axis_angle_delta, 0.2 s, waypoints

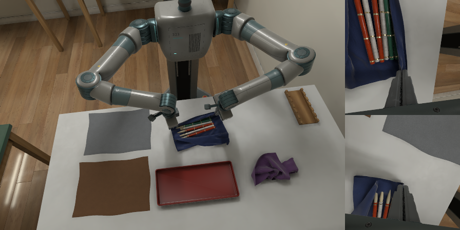R 518 -142 923, -12 0 -99, -97 -21 12, 2. L 467 121 907, -32 0 -95, -93 -21 32, 2. Base. Camera 1057 -133 1934, -51 1 -86, 11 99 -6

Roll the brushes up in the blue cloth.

right position: 1.3 0.3 -0.7; rotation: 0.02 1.00 -0.01 3.7; gripper: 0.0
left position: 0.8 0.1 -0.3; rotation: -0.03 1.00 -0.01 6.6; gripper: 0.0
base: 0.0 0.0 0.0
